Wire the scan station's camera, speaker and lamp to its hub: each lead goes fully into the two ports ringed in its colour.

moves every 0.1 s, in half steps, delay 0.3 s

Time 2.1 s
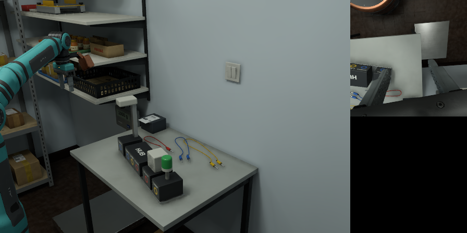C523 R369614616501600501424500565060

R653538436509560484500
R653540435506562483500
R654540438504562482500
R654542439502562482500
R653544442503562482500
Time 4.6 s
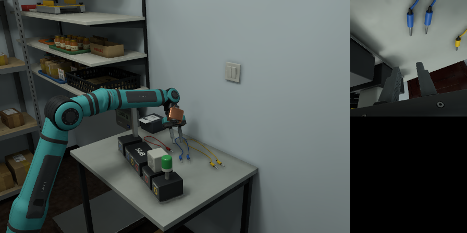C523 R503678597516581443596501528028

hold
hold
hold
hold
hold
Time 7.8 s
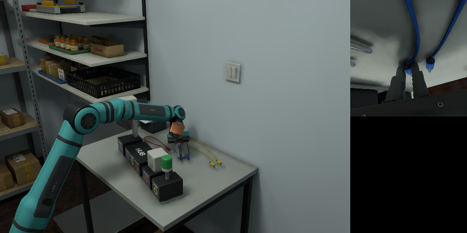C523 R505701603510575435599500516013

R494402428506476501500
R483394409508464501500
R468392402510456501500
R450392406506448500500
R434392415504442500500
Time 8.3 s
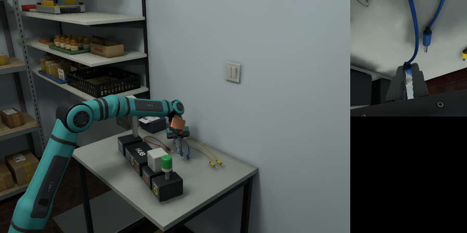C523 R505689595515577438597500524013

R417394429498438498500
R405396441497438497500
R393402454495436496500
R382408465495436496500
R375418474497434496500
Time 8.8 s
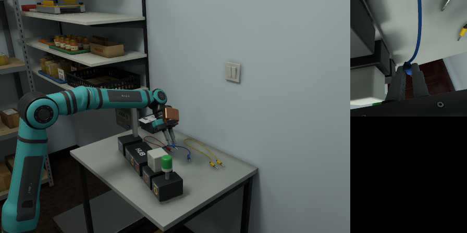C523 R494668578536579451581500559013

R369430481498434496500
R369444488498434496500
R367460495500434497500
R370482500500434497500
R370504505502434499500
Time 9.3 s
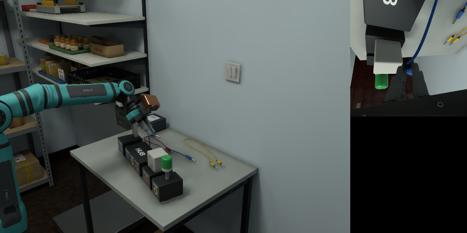C523 R470651571557576470547500588013

R377534513500434500500
R382562519501434502500
R394592524501436502500
R405616525501440504500
R422632528500446502500
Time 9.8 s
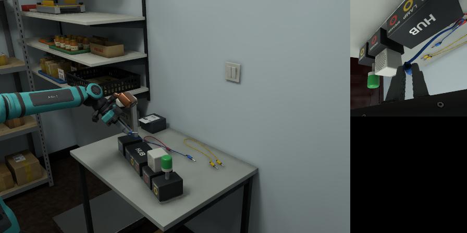C523 R447650572566575495507500600013

R434640530502452502500
R452636533502460502500
R468624530502468502500
R489598529502478502500
R504570523500484502500
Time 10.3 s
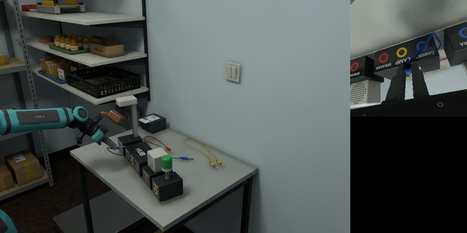C523 R428675578562575523464501593013

R507538516
R505518507
hold
hold
hold
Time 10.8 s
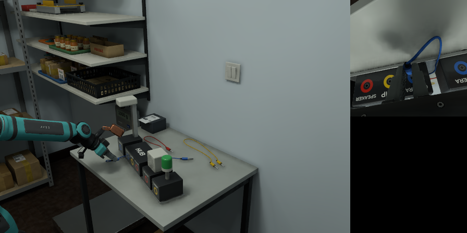C523 R426692583557576531451500587013

hold
hold
R500498498
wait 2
R507496506
R514496511
R517496514
R516496512
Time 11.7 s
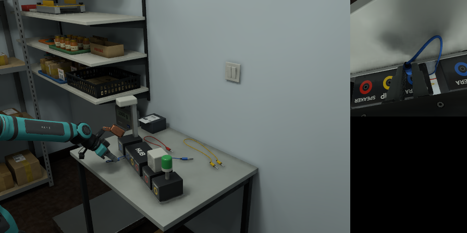C523 R426692583557576531451500587013

R516496510
R518496510
R522498511
R525498514
R529498515
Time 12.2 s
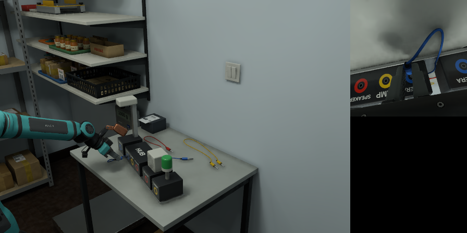C523 R430692586557576531451500587013

R529498515
R531498516
R531500516
R524500512
hold
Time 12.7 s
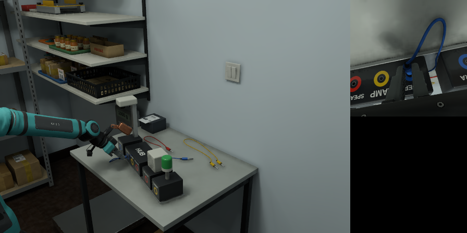C523 R434692588556577531451500587013

R515498508503500497500
hold
hold
hold
R506498501
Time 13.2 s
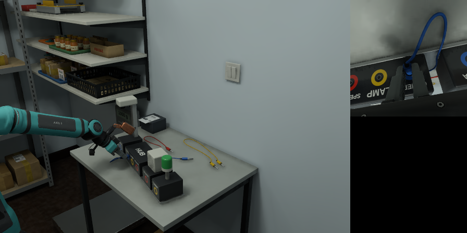C523 R437692590556577530452500587013

R500498498503500497517
hold
hold
R495496495
R495492495
R491470494
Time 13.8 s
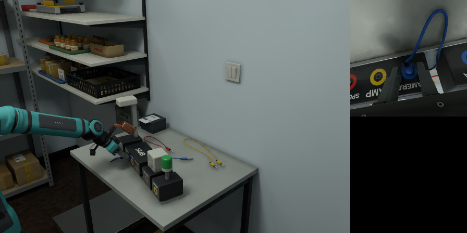C523 R438692590556577531452500588030

R492442490500502498500
R506414483500508498500
R529402482502514500500
R570412490502522500500
R604430502500526500500
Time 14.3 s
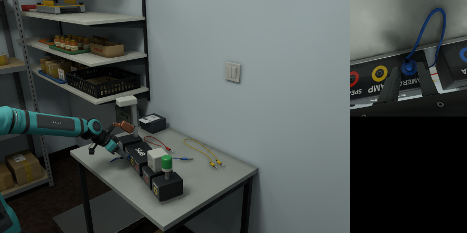C523 R436688589557576531452500588030

R628454513500528498500
R638472521500528498500
R640486526500528498500
R643498527500528498500
R642512529500526498500
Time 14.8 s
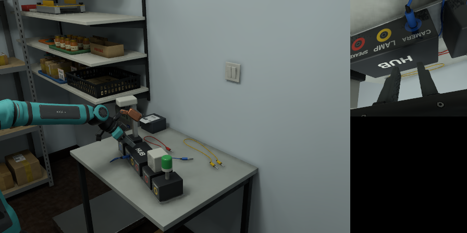C523 R450673588560576524464499593030

R641522530500526498500
R636532529500526498500
R634542528500528498500
R625554527500526498500
R616566524500522498500
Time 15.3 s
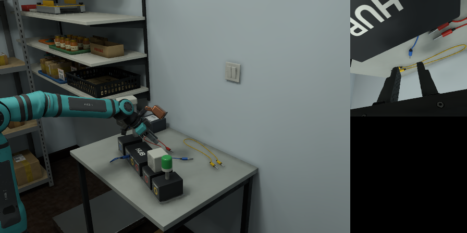C523 R479673594564576512482499598030

R590568517500516498500
R561564511500512498500
R532542503
hold
hold
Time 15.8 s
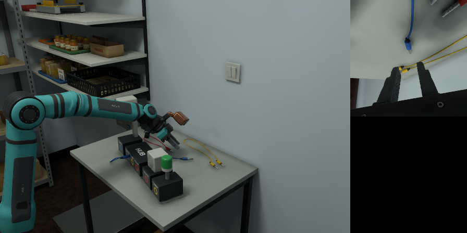C523 R504685599565576501499500600030

hold
hold
R495496504
R493496504
R493496504
hold
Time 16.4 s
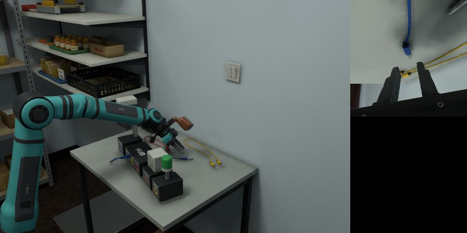C523 R508690600566575499502500600030

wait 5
R496496499
hold
hold
hold
hold
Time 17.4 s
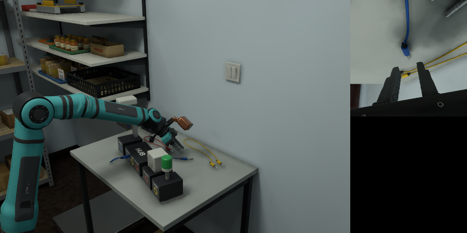C523 R508690601566575499502500600030

R500498500
hold
hold
hold
R497496499
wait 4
R499496496
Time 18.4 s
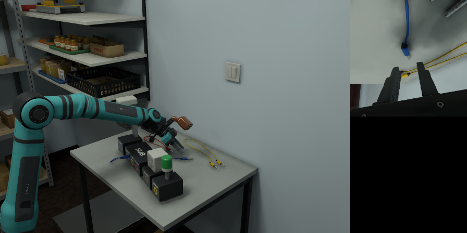C523 R507690601566575499502500600030

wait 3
R498498501
hold
hold
R502518499500498506500
R504536501499498511500
R508550500499500511500
R508550500500500508500
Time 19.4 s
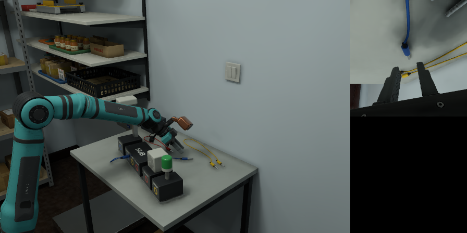C523 R508690601566575499502500600030

R506542500
R504530499
R500518500
hold
hold
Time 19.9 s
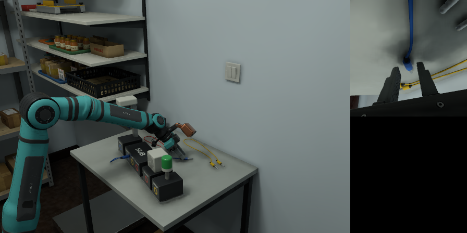C523 R509700601561579499502500600030

R498498501500500500470
hold
hold
hold
hold
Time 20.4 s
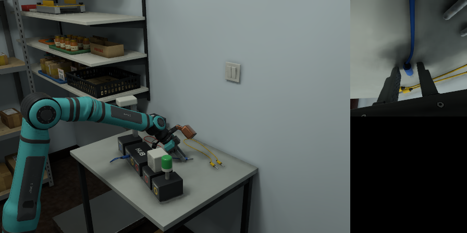C523 R509701601561579499502500600020

hold
R501472502
R499448502500498500500
R479418498501496502500
R454402490499492502500
R424398481499490504500
R403406476499488504500
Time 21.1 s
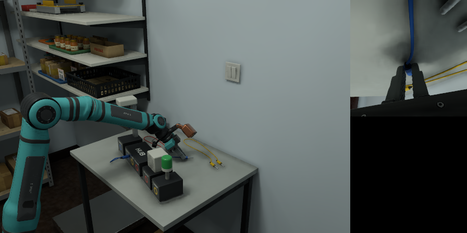C523 R510699601561579499501500600012

R388420472501488504500
R380432470500486502500
R374444471500484502500
R369454474500484500500
R366462475500484500500
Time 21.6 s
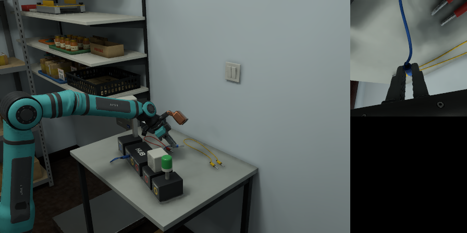C523 R496680598559581503495500600012

R364470478500484498500
R363476480500484498500
R362482483500484498500
R361490489500484498500
R361496492502484498500
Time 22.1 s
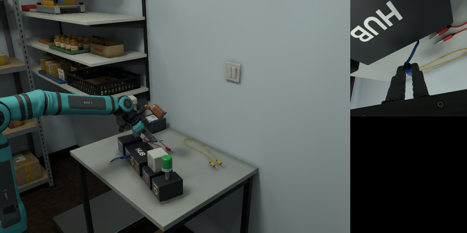C523 R470671593559580509484500599012

R360504499502482500500
R360512506502482500500
R364526517500480500500
R371540530500480500500
R385560543500478502500
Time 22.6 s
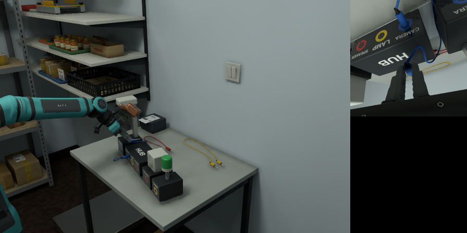C523 R445669591559579515474501597012

R403574556500478504500
R430584564500480504500
R457584568499482504500
R485570558500486502500
R505550546
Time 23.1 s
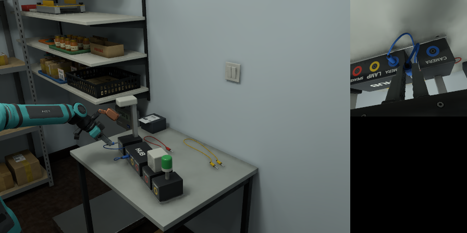C523 R417678597557579524460501591012

R510528527
R507512512502498500500
hold
hold
hold
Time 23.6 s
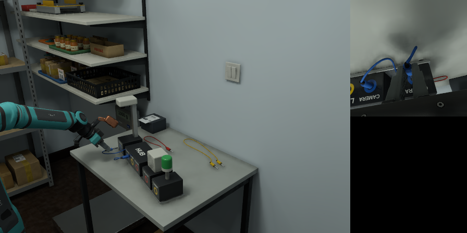C523 R413692608553580528452501588012

hold
hold
R500498498
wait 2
R504498501
R507496504
R511496507
R513496507
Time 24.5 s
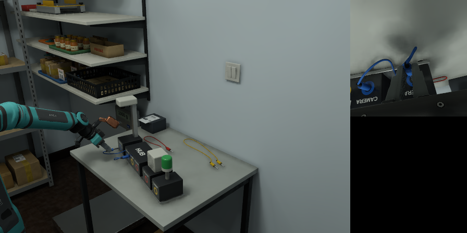C523 R414692608553580529451500587012

R515498508
R516498508
R520498509
R526498513
R530498514
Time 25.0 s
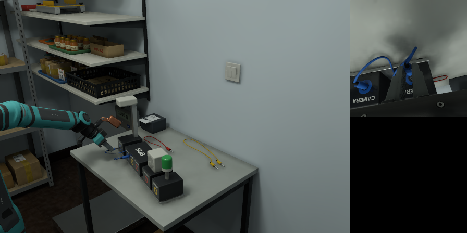C523 R416692610553580529451500587012

R531498516
R533498517
R532498519
R527500515
hold
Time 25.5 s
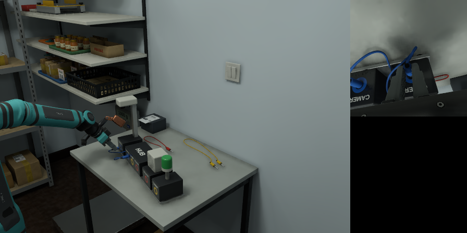C523 R421692612552581528451501587012

hold
hold
R507500504
R502498500503498497518
R500498498
hold
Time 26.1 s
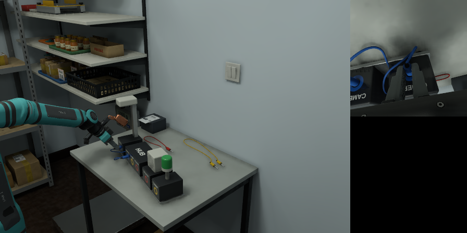C523 R423692614552581528452501588012

hold
R495492495500500498500
R487476486500502500500
R479456468500508500500
R470444429500520502497
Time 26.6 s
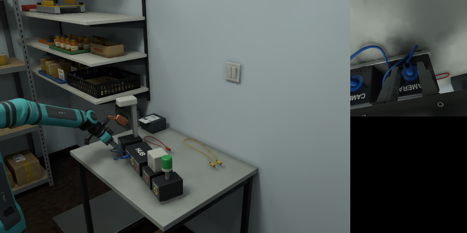C523 R423692614552580529451500587030

R469446390499532506500
R489456367495546513500
R521462364495554519500
R563460384493560525500
R596454410493560530500
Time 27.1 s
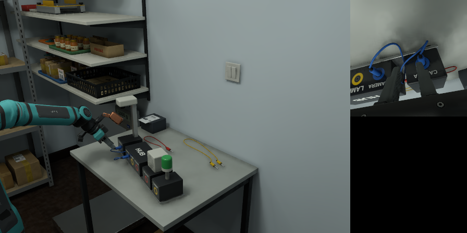C523 R419684602554581523462500592027

R622450442495558534500
R639450466497554534500
R648456490501552532500
R651464508503552532500
R652478527506554529500
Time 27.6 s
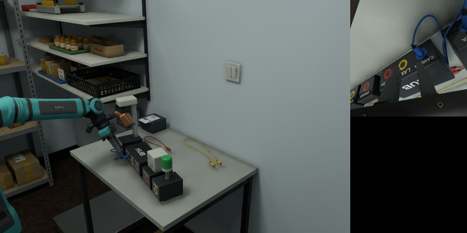C523 R434676583542591500500499600027

R648492546508554529500
R636508571510556526500
R620524592511556524500
R593540613510556519500
R568554627511554517500
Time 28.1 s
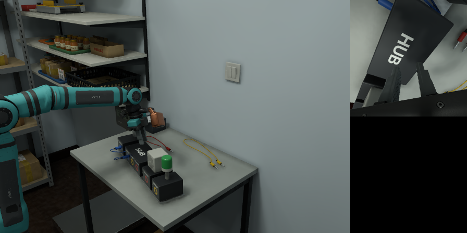C523 R464670587519598493537500593027

R542566633511550512500
R522576627510544509500
R510576598508532506500
R501568565504522504500
R499546534
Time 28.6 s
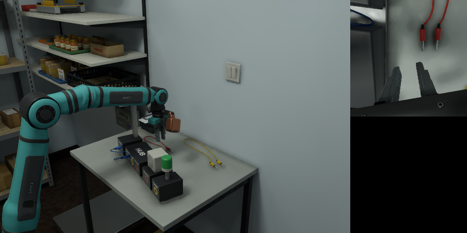C523 R480679608504600495566501575027

hold
hold
hold
hold
hold
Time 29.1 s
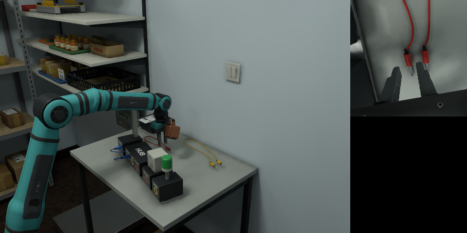C523 R481691621501600498577501563027

hold
hold
R497496500
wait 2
R496518499503500500500
R494538501
R494552501
R497550500
R497540500
R498530499
